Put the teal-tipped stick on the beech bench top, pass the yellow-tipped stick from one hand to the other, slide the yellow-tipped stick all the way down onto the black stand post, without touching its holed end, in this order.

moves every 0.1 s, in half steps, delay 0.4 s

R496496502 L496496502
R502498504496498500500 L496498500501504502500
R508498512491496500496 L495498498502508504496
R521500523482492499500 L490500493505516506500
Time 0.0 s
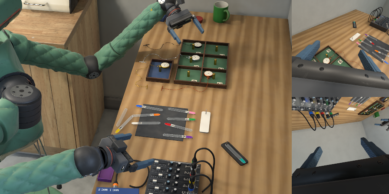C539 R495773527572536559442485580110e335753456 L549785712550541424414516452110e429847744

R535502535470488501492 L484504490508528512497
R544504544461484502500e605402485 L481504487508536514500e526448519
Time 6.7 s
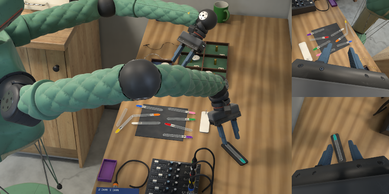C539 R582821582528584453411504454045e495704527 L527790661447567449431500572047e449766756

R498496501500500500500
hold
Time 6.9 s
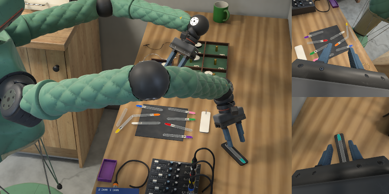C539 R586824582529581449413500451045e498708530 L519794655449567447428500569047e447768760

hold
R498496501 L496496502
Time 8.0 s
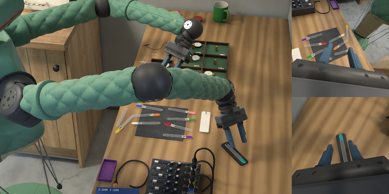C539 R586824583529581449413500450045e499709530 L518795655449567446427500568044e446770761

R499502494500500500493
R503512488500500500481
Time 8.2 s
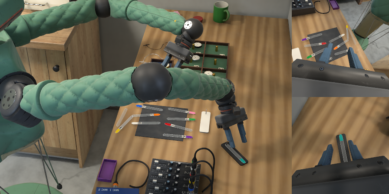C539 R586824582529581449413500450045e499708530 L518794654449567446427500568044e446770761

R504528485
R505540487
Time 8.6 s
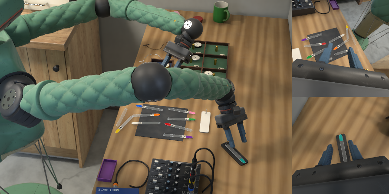C539 R587825581529581449413500450026e499709530 L518794655449567446427500568044e446770761

R496520502499498498500 L496496502
R496510502
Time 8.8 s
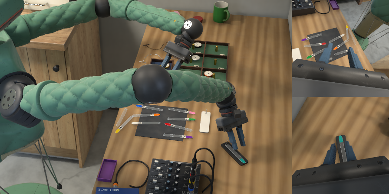C539 R588830580529581449413500451026e501712530 L518794654449567446427500568044e446770761

R496504502
hold
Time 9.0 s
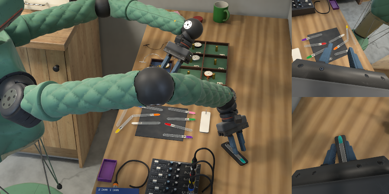C539 R588833579529581449413500451026e502714531 L518795654449567446427500568044e446770761

R498498501
hold
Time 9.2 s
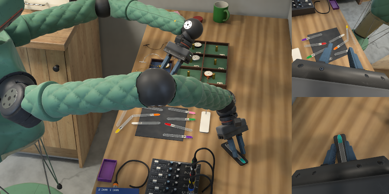C539 R588835579530581449413500450026e502714531 L518794655449567446427500568044e446770761

hold
R497498499500500500474
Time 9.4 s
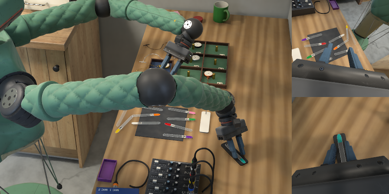C539 R588836579530581449413500450026e503714531 L518794655449567446427500568044e446770761

hold
hold
hold
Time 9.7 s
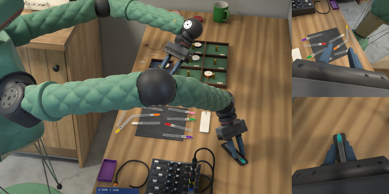C539 R588836579530581449413500450026e503714531 L518794655449567446427500568044e446770761

hold
hold
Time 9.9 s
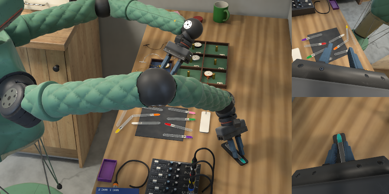C539 R588836579530581449413500450012e503714531 L518794655449567446427500568044e446770761

R498488501
R498480501
R498470501
R496466500
R496464500
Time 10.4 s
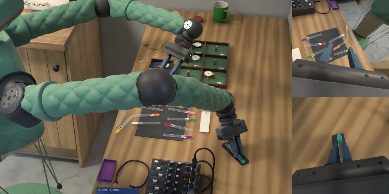C539 R588836579530581449413500450012e502714531 L518794655449567446427500568044e446770761

R496464500 L496498500
R484462494 L489504496
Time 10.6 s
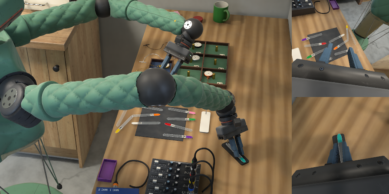C539 R588833579530581449414500450012e502713530 L518794655449567446427500568044e446770761

R469466485 L479512492499498498500
R450490472 L461524482499494498500
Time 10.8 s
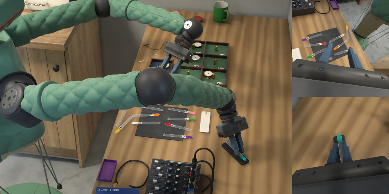C539 R588831579530581449414500450012e500712529 L518794655449567446427500568044e446770761

R439520466 L446536474500492500500
R454540475 L436546465500492500500e488532517
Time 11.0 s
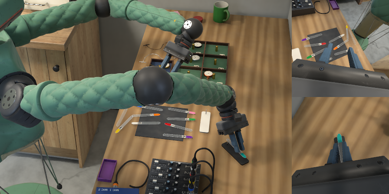C539 R587827579530581449414500450012e499710528 L518795654449567446427500568044e445770762

R480548489 L433550464500492500500e486532517
R493544499 L432550465500492500500e486530517
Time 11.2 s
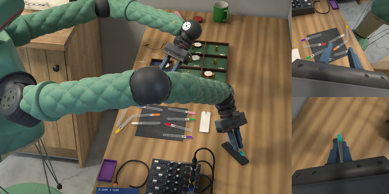C539 R584825577530581449414500450012e496709523 L515797653450567445426501567044e444772764

R496530502 L432552467500492500500
R496514500 L428550462500492500500
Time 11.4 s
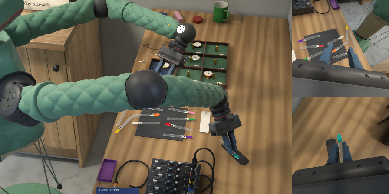C539 R577828573530581449414500450012e495710520 L509801650452567443424500565044e442775767

R497502499 L428548462500490500500
L432546467500490500500
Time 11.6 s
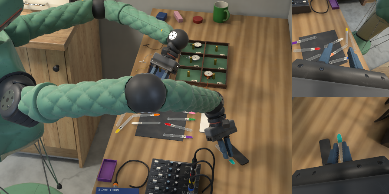C539 R576834572530581449413500450012e497712521 L502807646454567442422500563044e440777769

L440542470500492500500
L456532476e496520502
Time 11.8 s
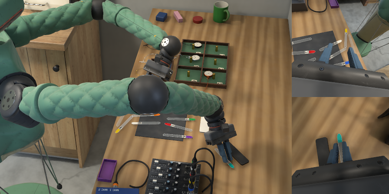C539 R576837573529581449413500450012e497714521 L495813642455567441420500560044e438781771

L472518486498498501500
L487506495
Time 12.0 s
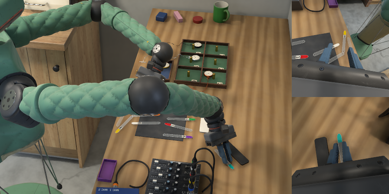C539 R576837572530581449413500450012e497714521 L488818638458567439418500557044e436784773

hold
hold
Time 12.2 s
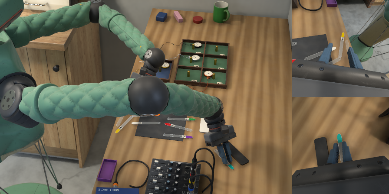C539 R576837572530581449413500450012e497714521 L482823634459567438417500555044e435785774

R496496500 L496496502
hold
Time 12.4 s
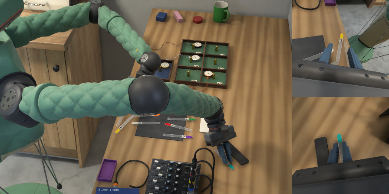C539 R576837572530581449413500450012e498714522 L480825633459567438416500555044e435786774

hold
R498496501
